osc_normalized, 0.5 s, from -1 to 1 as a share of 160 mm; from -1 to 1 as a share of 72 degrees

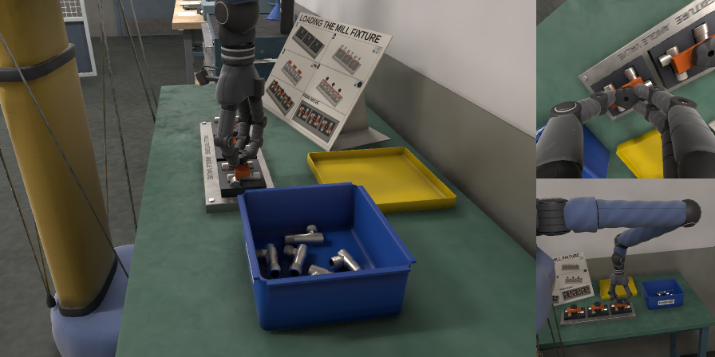R 446 -461 88, -1 1 -100, 44 90 0, 28, tips 0 -27 176, 15 23 178, -15 23 178. Base. Camera 485 -1256 456, 2 88 -47, 100 -2 0

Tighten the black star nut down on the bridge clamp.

[0.000, 0.000, 0.025, 0.000, 0.000, 0.000, 0.46, 0.000, -0.191, 0.058, 0.000, 0.167, 0.041, 0.000, 0.166, 0.041, 0.000, 0.000, 0.000]
